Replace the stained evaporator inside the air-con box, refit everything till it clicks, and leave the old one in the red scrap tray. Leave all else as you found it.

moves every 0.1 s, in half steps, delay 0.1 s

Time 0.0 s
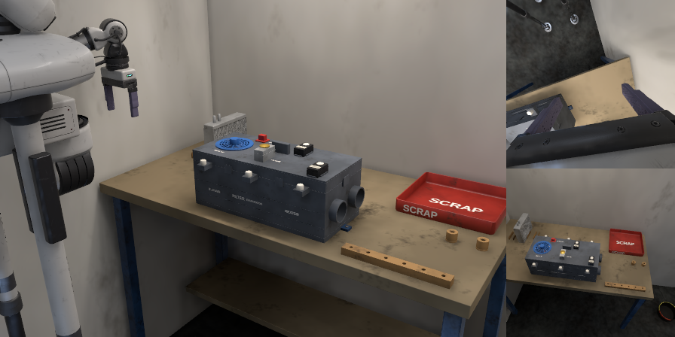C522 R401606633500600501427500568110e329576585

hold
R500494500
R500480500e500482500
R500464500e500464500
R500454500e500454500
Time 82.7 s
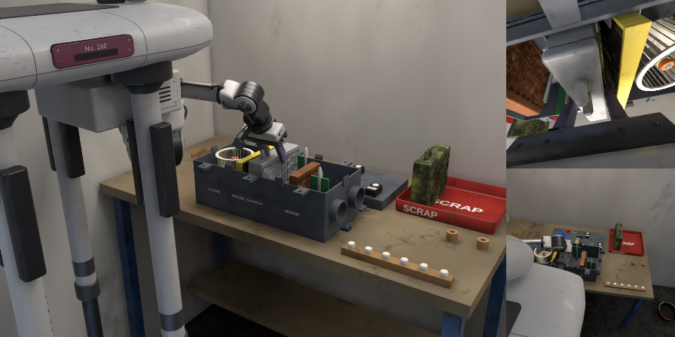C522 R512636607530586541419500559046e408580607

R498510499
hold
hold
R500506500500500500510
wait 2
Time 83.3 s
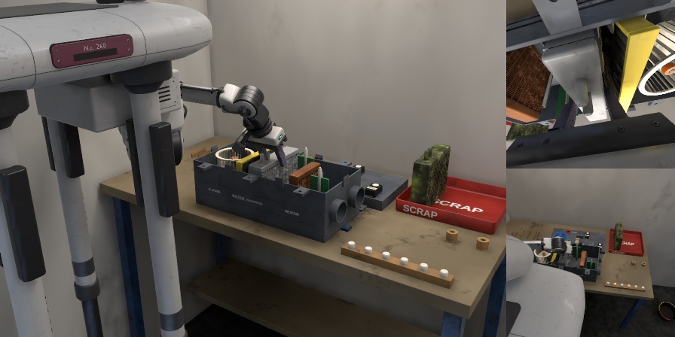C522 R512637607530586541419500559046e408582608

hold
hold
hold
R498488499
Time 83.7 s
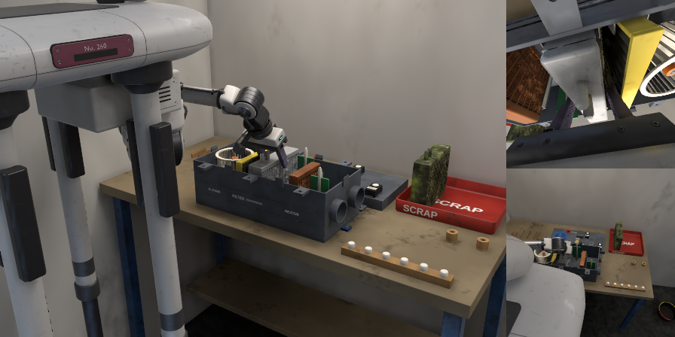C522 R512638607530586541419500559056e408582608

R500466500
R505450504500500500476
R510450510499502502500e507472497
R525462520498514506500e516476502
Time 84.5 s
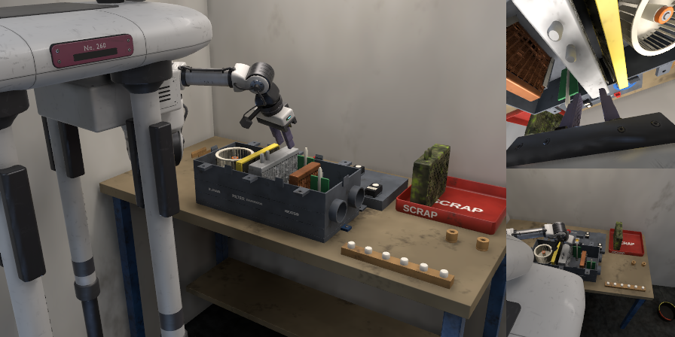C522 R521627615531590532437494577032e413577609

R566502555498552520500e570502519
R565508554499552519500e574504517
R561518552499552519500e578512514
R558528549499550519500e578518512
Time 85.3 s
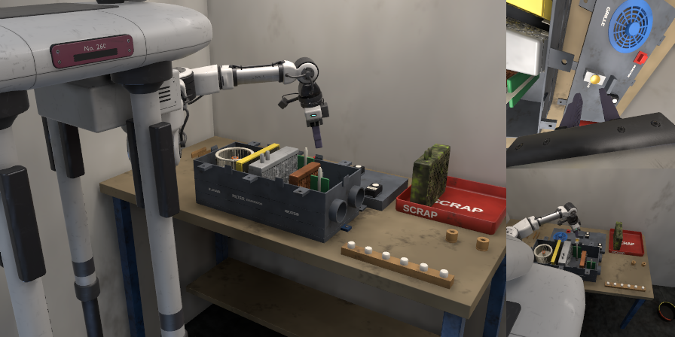C522 R547636638518598507510491599032e446583616

R554546549499552519500
R548542547499550519500
R541536539499548519500
R531532529499538514500
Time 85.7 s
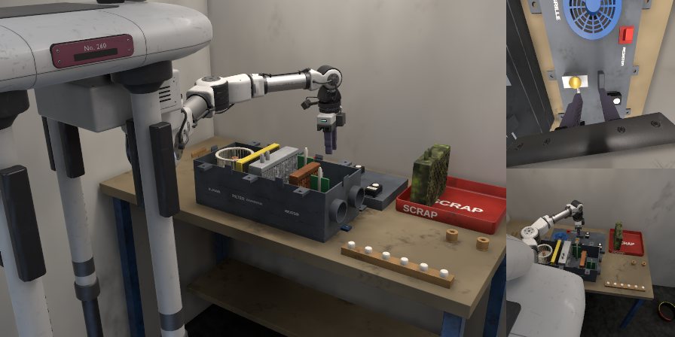C522 R558645648505600501547497588032e469589613

R524534522503520507500
R516526516
R507512507
R502504501500500500500
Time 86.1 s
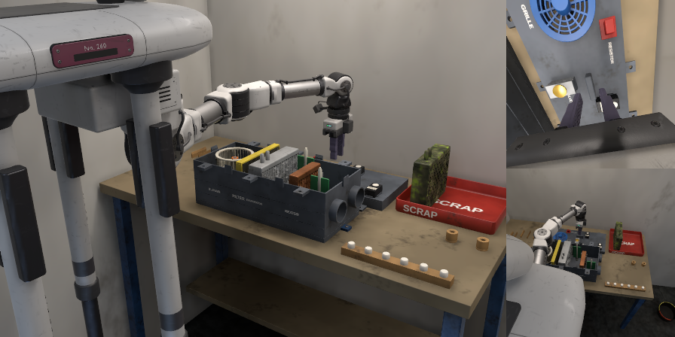C522 R562651652500600501558499581032e483593607

hold
R500500500
hold
R500508500
R500526500e498504499
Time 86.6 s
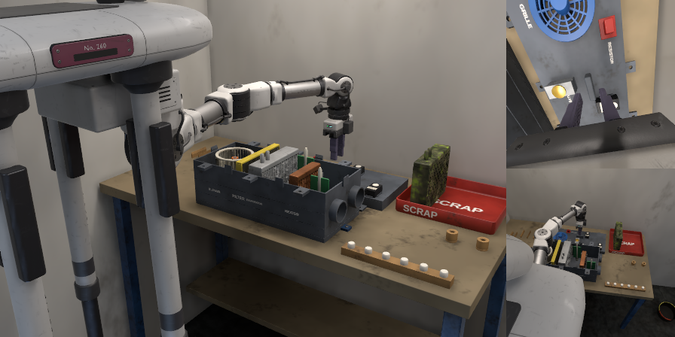C522 R562651652500600500558500581032e484593607

R500540500
R502542501
R500542500
R500538500
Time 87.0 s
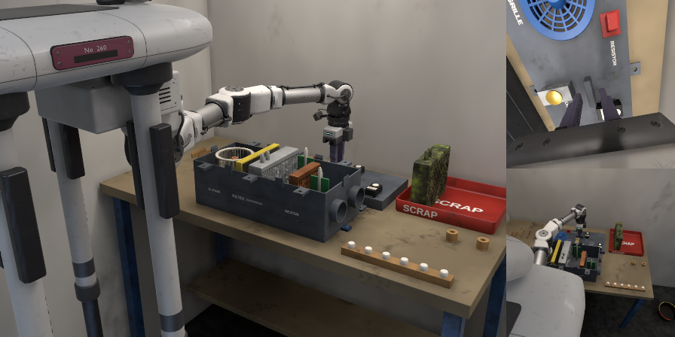C522 R562658652500600500558500581032e484596607

R500528500
R500512500
hold
R500500500501500498468
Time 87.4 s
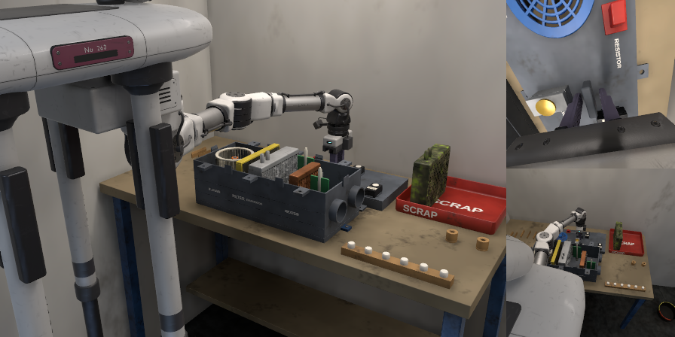C522 R562664652500600500558500581032e484599607

R500500500
hold
hold
hold
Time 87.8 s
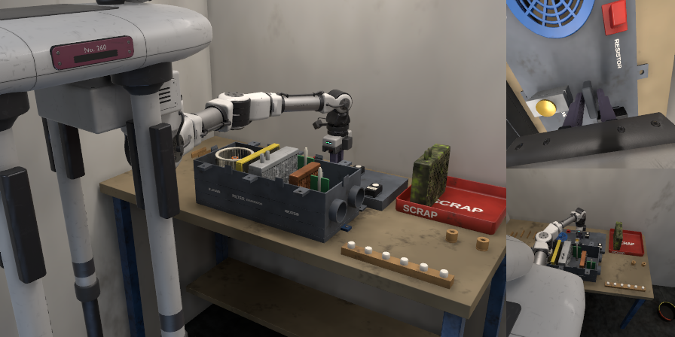C522 R562664652501600501558499581017e483599607

hold
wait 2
R500472500
R500442500
R500412500
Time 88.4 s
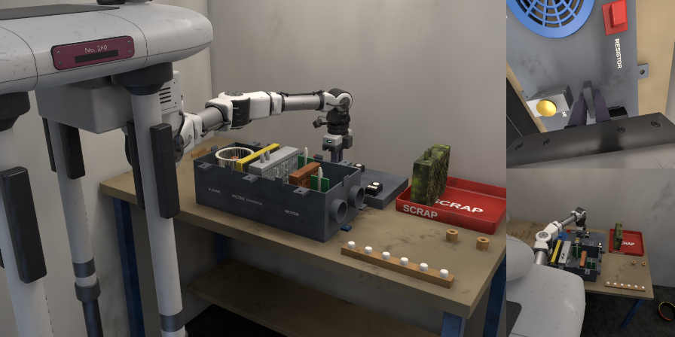C522 R562660653501600501558498581014e483597608

R498396499e504448498
R500392500e509444494
R500396500e511450491
R500400497e515452489
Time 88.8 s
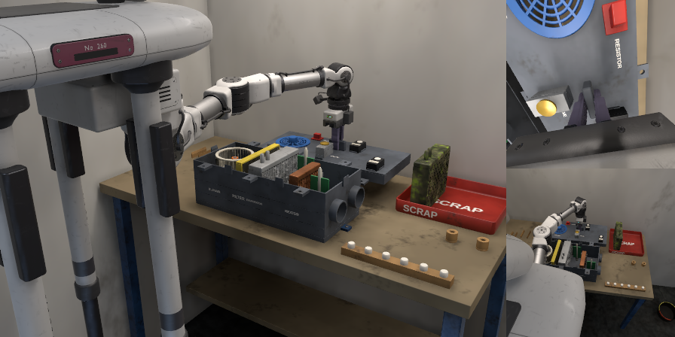C522 R562641653501600501558499581014e483589607

R498400496e512450487
R487402488e491452496
R471408475e464454509
R448430455e427458526
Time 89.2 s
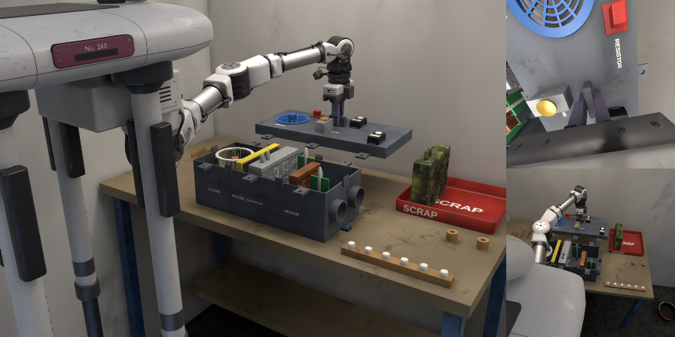C522 R561621651501600501558498581014e484579605

R431454438e398470532
R421476428499502502500e390480529
R418486426e396484521
R418492426e401490515
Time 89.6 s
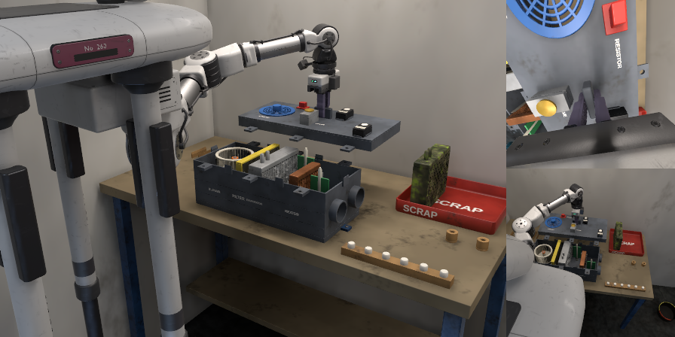C522 R547613637501600502558498581014e464572611

R419494424e405492508
R419494424e412494503
R419494427e417496499
R424496431e425494495
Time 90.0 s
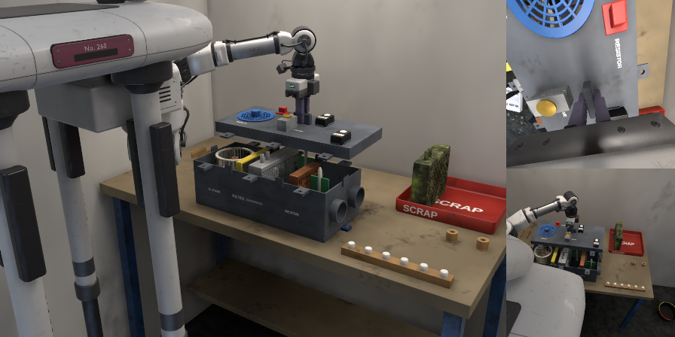C522 R530613621501600502558498581014e443570613

R431500435e433498494
R449510451e449504495
R466522468e467512498
R483532483e482516502
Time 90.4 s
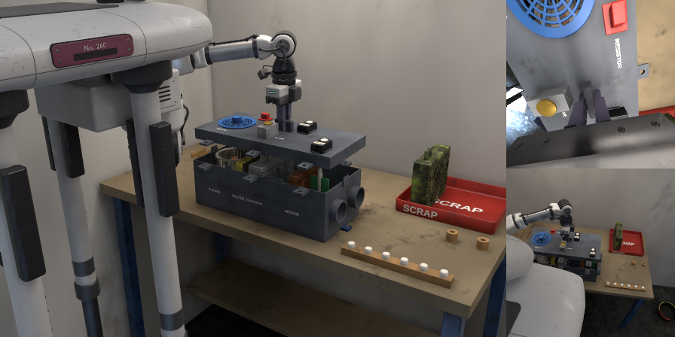C522 R517615609501600502559498581014e429570611

R491532491497500500500e490516503
R498516496e496510502
R498502499e500502500
Re503498500
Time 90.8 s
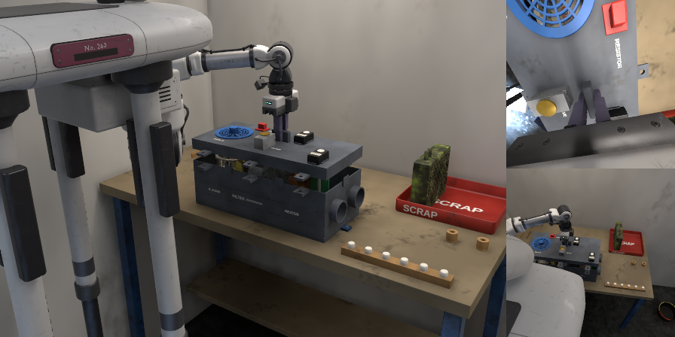C522 R516621608501600501559499581014e426573612

hold
R500496497
R500502497497500500500
R500510497496502502500
R498516499
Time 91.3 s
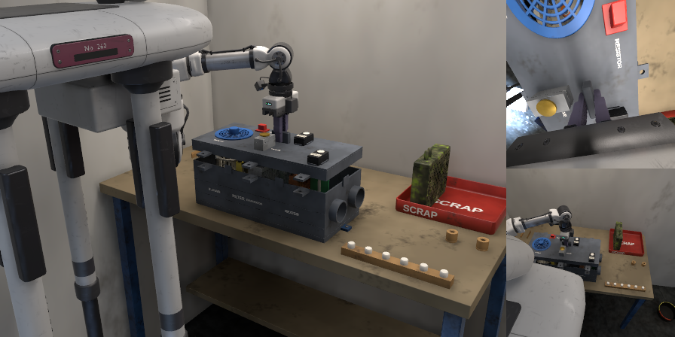C522 R516622608501600500559499581014e426573612

R498518499
R498518499
R498518499e499506502
R500518500e499506502
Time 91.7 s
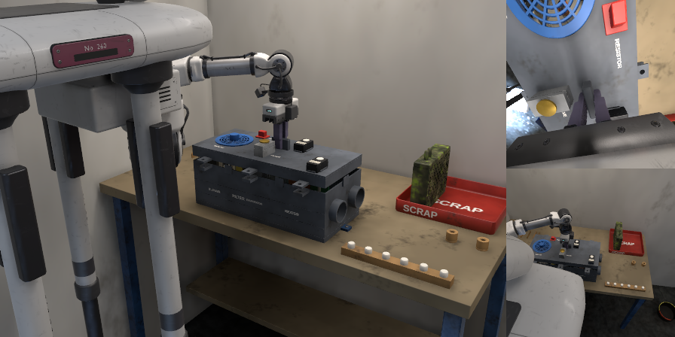C522 R516627608500600500559500580014e426576613

R500514500e502506501
R500506497e500500500
R498502499
hold
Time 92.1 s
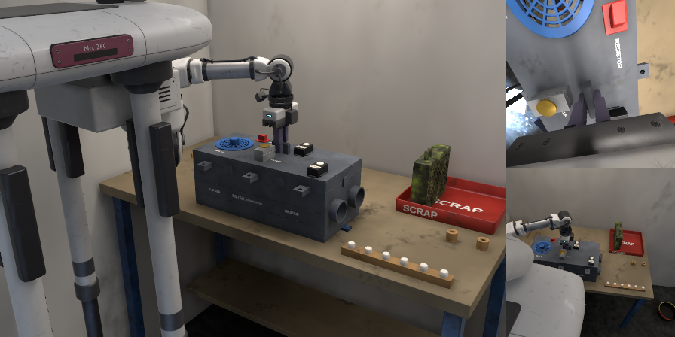C522 R516629608501600500559499581014e426577613

hold
R498506499499500502518
hold
hold
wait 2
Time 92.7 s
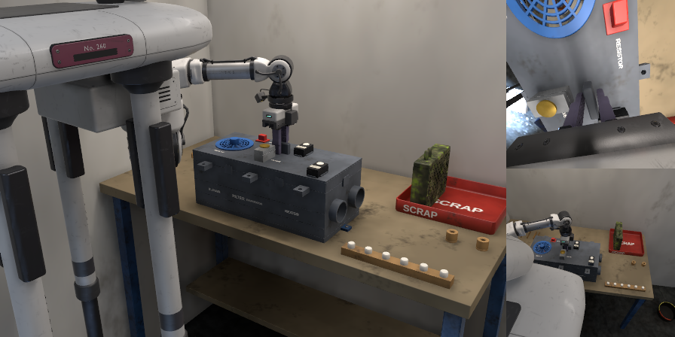C522 R516630608500600500559500581031e426577613

hold
R501488498
R500464500
R501446498
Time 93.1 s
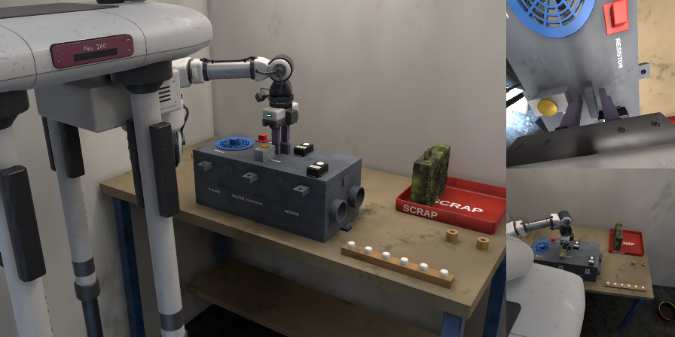C522 R516628607500600500559500581032e426577613

R505440494
R512450479500492500503e515466493
R521470461500476500500e524466495
R534488439500462500500e540468496
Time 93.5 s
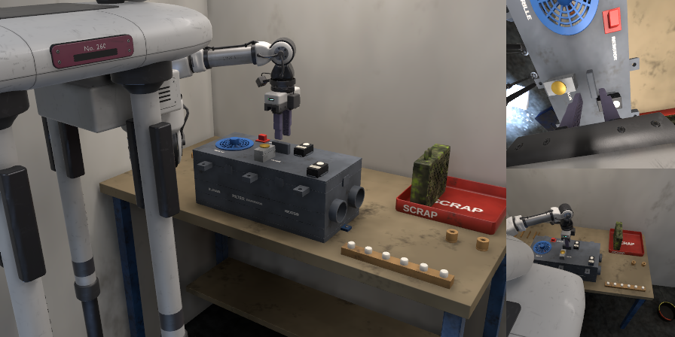C522 R517617604500600500555500583032e428571612

R548500416500452500500e557468497
R555508404500446500500
R557508400500444500500e584494499
R557508400500444500500e588498497
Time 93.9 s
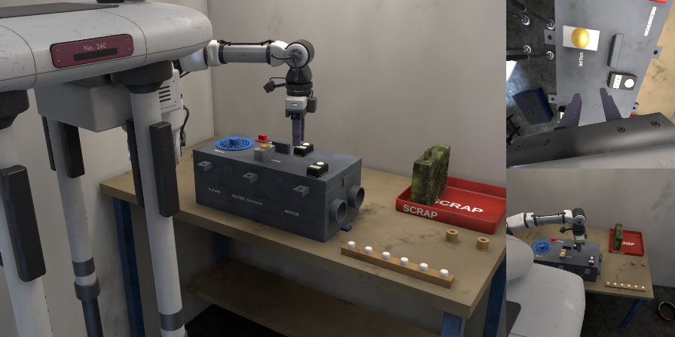C522 R530618584500600500517500598035e444564611

R557508400500444500500e593502493
R553508403500444500500e593504488
R552508407500444500500e589502483
R549516415500446500500e589518483
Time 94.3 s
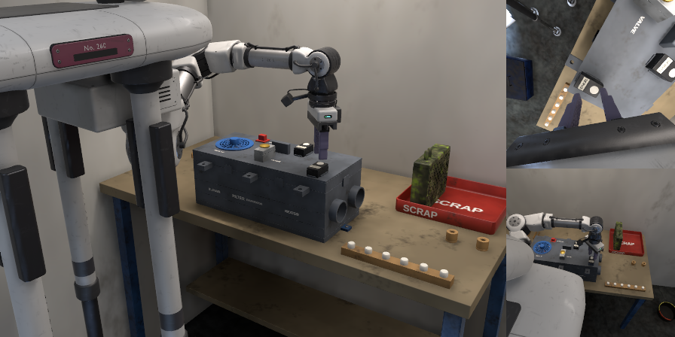C522 R540619565500600500482500598035e459565610

R547530418498452499500
R541550426498454499500
R533570440501452498500
R528586451501448498500
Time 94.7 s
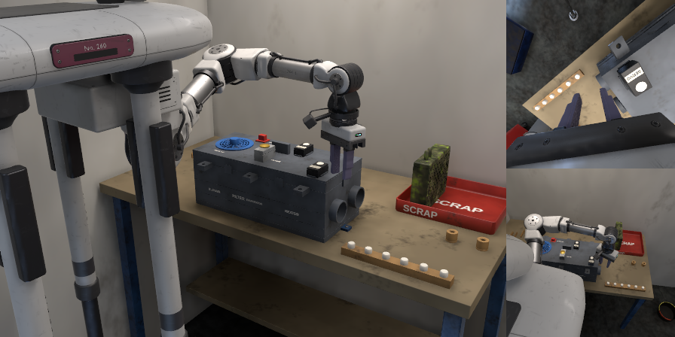C522 R550627549500600500448500585035e477567605

R524596456500446500500e550524482
R520590465498454499500
R512572479498470499500
R505556489500486500500
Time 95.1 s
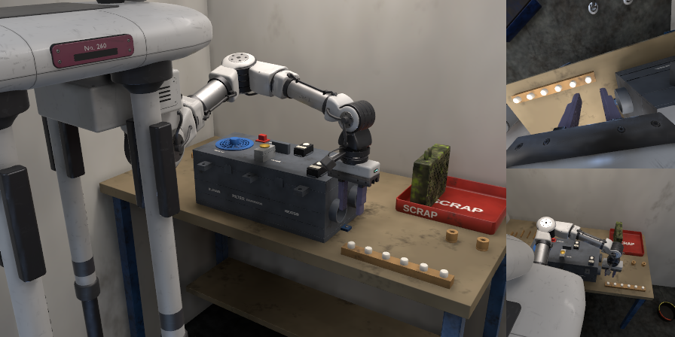C522 R555647541500600500422500562035e489572601

R504552495
R501550498e507518500
R500550500
R500548500
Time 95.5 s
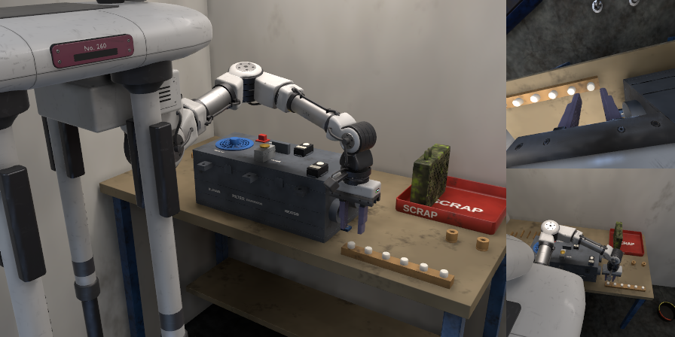C522 R556658540500600500419500559035e492578600

R500546500
R500534500
hold
hold
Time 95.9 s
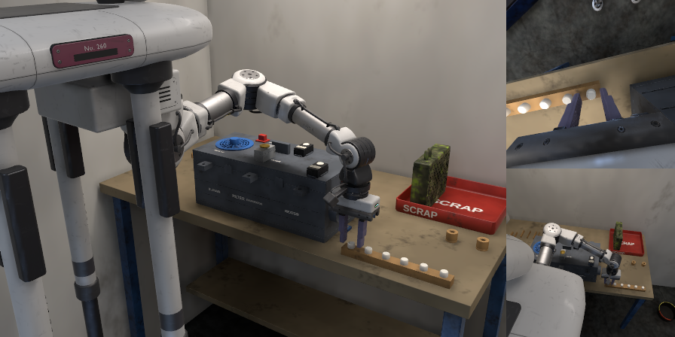C522 R556666540500600500420500559035e494583600

hold
R499508502
R499514502500498500465
R499510502
hold
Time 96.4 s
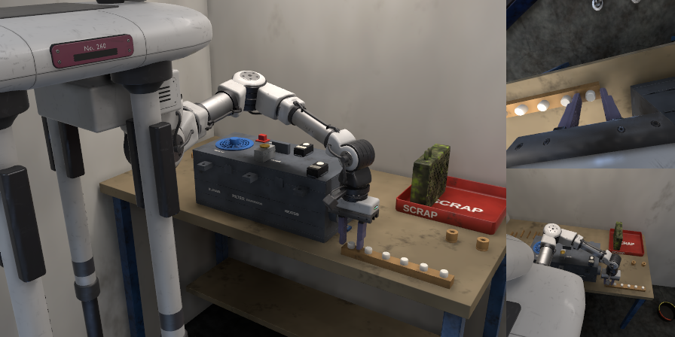C522 R556668540500600500419500559035e494584601

R500500500
hold
hold
R500498500
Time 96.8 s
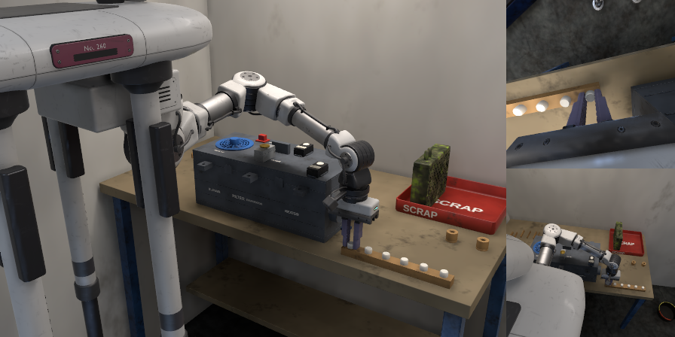C522 R556668540500600500419500559016e494585601

R500480500
R500460500e492472501
R500450500e494468498
R500448500e489468502
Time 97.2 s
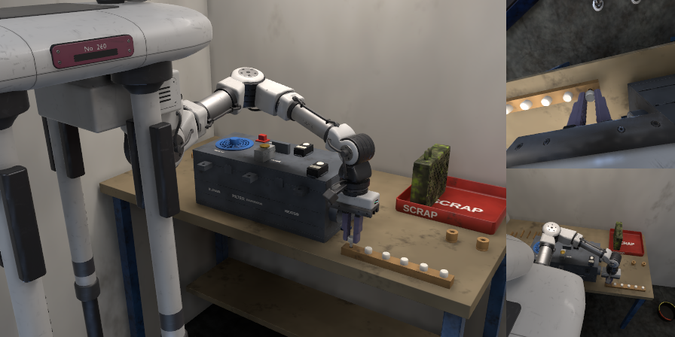C522 R556662540501600500419500559015e493582601

R500446500
R499446502
R495444504
R489442509
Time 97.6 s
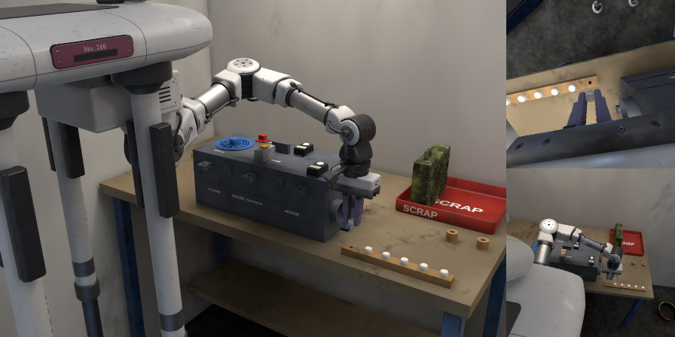C522 R555651540500600500419500559015e491576601

R476432517e462460512
R462422522e447452516
R452418529e439464520
R443426535e432500533
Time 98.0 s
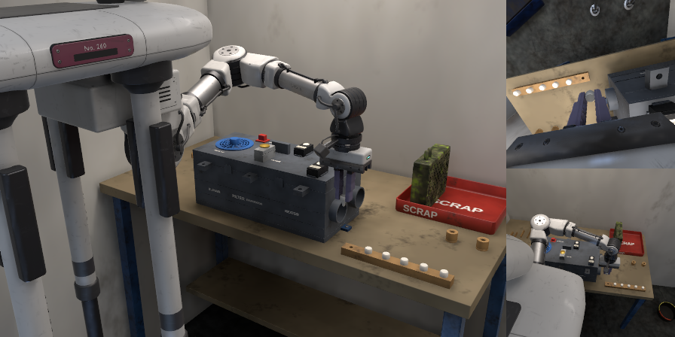C522 R549635544501600500419501559015e483568603

R430450546e419512538
R422476550500500500500
R424494547
R435506539
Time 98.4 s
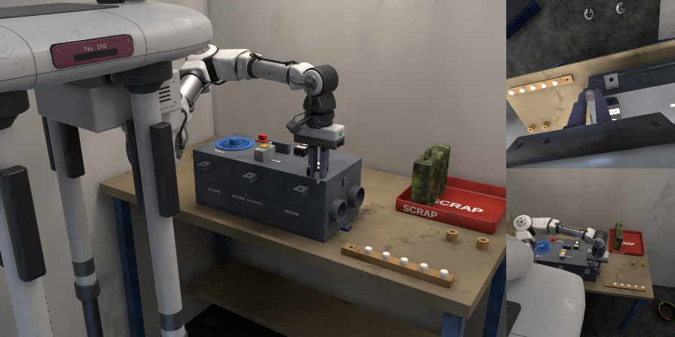C522 R534626553501600500419501559015e466568609

R457520528
R477528515
R491522506
hold
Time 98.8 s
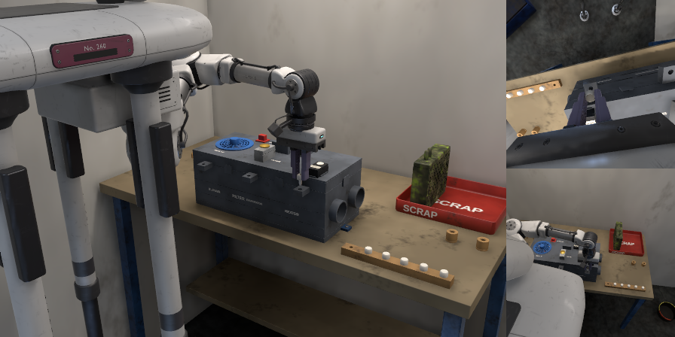C522 R525630558501600500419500559015e454571613

hold
hold
R501510498
R501522498
R500530500
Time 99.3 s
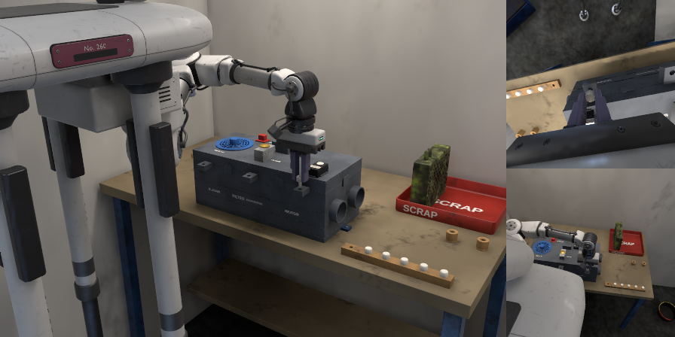C522 R526631558501600500419500559015e454572613

R502532501e503510502
R500532500e504508501
R500530500
R500532500
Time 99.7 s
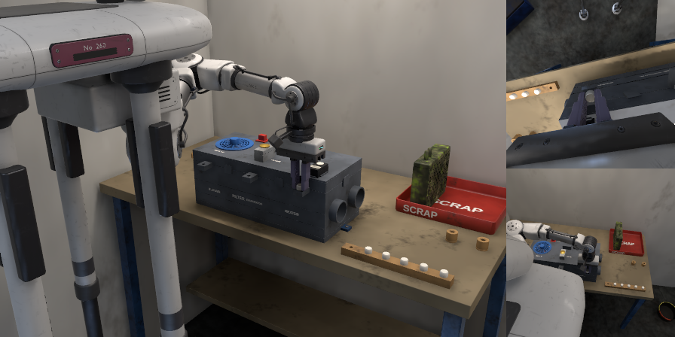C522 R526636558501600501419500559015e454574613

hold
hold
hold
R500520500
R500512500
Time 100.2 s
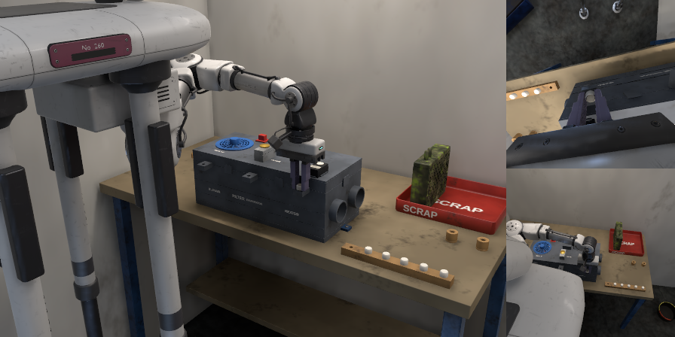C522 R526637558502600501419501559016e454574613

R500504500
R500498500
R500496500
hold
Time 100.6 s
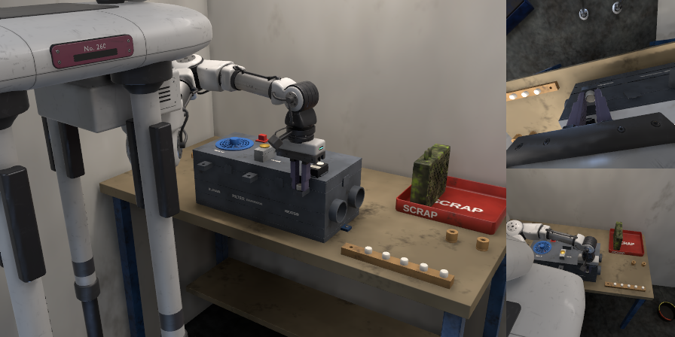C522 R526637558501600501419500559016e454574613

hold
R500496500500500500518
hold
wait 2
R500498500499500502500
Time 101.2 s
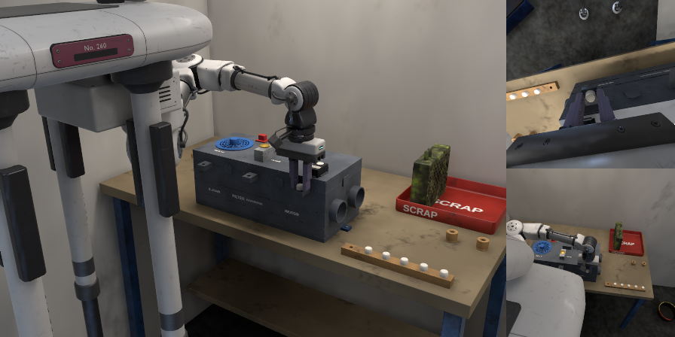C522 R526636558501600501419501559031e454574613

R500500500
R500488500
R500468500
R509456494
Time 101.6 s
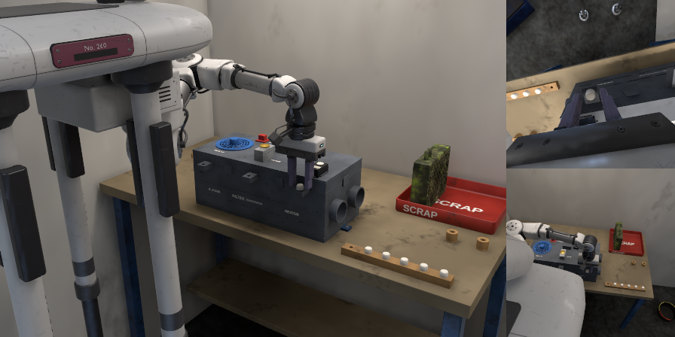C522 R526634558500600500419500559034e454574613

R522454484e525472489
R544466470e552472483
R567484455e585482475
R583506446e602494468
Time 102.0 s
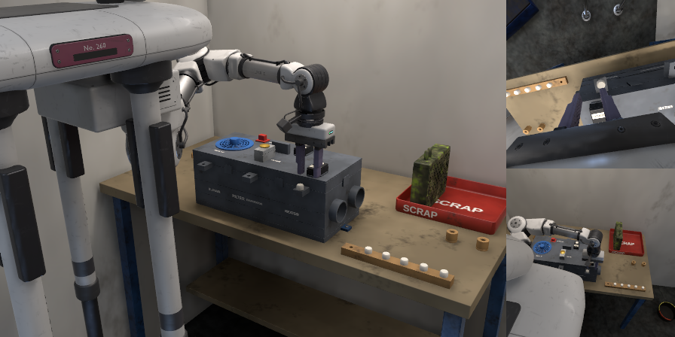C522 R532626554500600500419500559034e460569611

R585522443e603502463
R576542449
R563566457
R553586464
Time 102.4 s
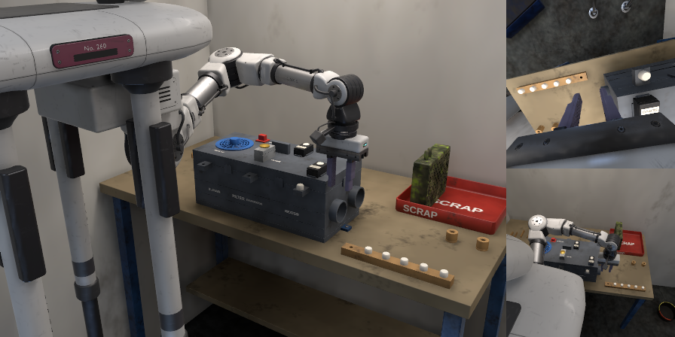C522 R550632543500600500419500559034e481569604

R547594469e559546476
R544592470e551544477
R541588473e546544477
R534578477
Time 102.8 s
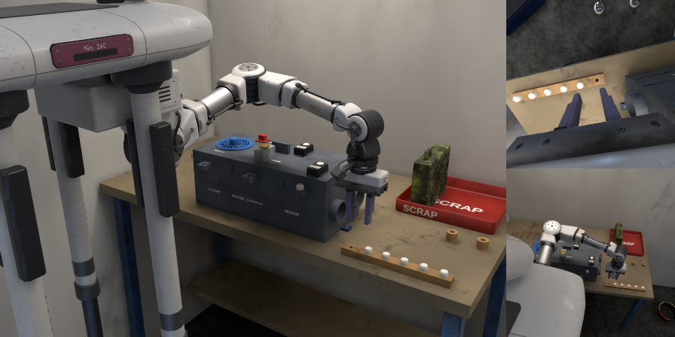C522 R560651536500600500419500559034e495579599

R523562485
R513548492
R505540496
R503530500
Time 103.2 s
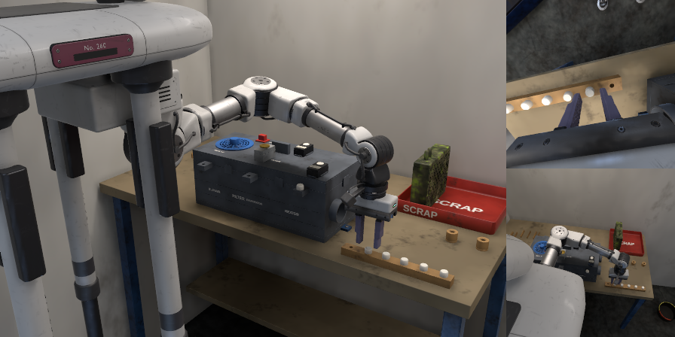C522 R565665533500600500419500559034e502588595

R501514498
hold
R500500500
hold
R500502500
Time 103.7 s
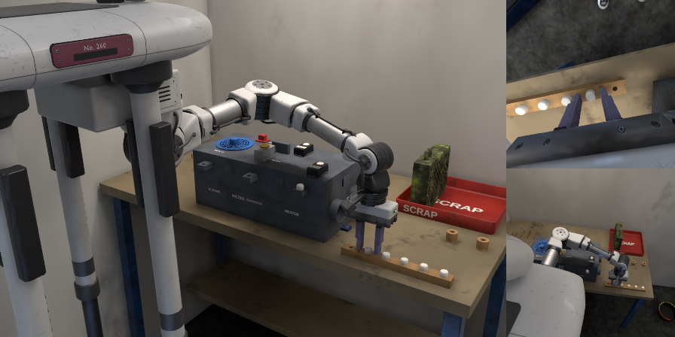C522 R565667533501600500419500559034e502589595

R499506502
R499508502500500500466
hold
hold
